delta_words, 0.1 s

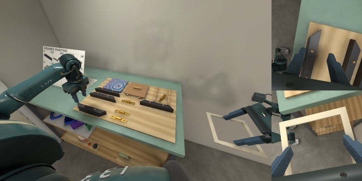R 394 364 209, -47 87 16, 33 0 94, 105. L -308 360 395, -19 98 7, 33 -1 94, 45. Base. Camera 463, 0 62 78, 100 0 0

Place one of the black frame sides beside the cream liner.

R right 0 open 3 L left 2 down 14 near 2 B500500500
